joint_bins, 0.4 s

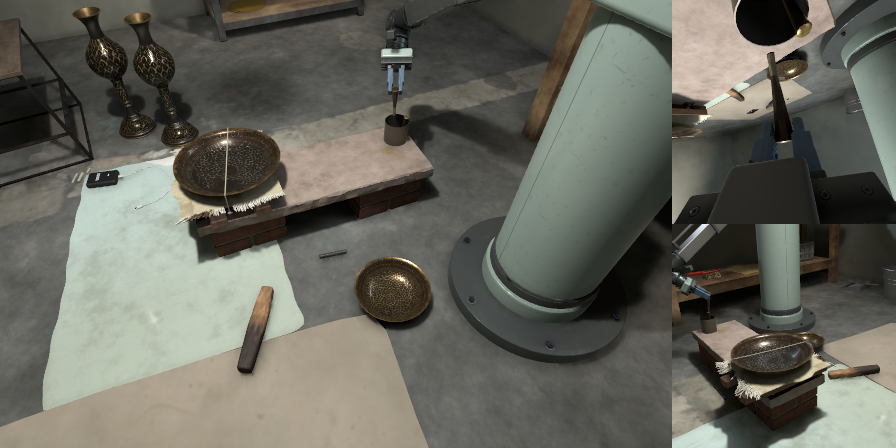R joints 87 56 203 203 25 -105 30, 170 -593 365, 37 72 -58, -86 50 7, 21. Camera 777 411 1036, -25 -62 -74, -92 39 -2

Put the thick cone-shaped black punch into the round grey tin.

127 116 142 142 126 139 125 1
